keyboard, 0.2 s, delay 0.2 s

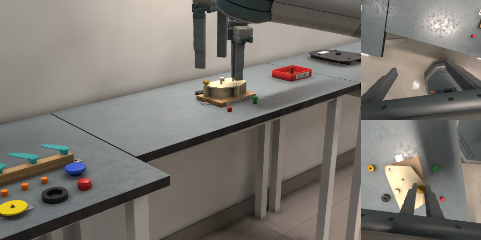R 181 402 1583, 0 100 0, 28 0 -96, 21. L 75 262 1216, 0 100 0, 44 0 90, 128. Camera 491, 0 33 94, 100 1 0

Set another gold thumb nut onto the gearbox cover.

R> f1 w1 x21
